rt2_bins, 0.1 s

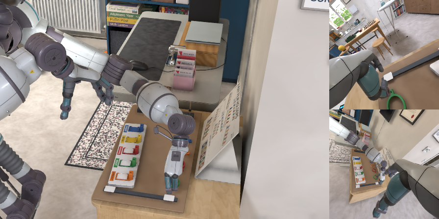R 477 -342 524, 0 0 -100, 72 70 0, 119, tips 21 -14 152, 30 130 154, 6 130 155. L 749 -184 59, -1 -3 -100, 5 100 -3, 18, tips 24 -31 133, 26 -85 135, 9 -55 93. Camera 739 -1412 1230, -2 84 -55, 100 4 3

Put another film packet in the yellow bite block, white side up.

0 128 128 128 128 128 128 0 128 128 128 128 128 128 128 128 128 131 124 128 128 128 128 214 128 128 128 128 128 128 128 128 128
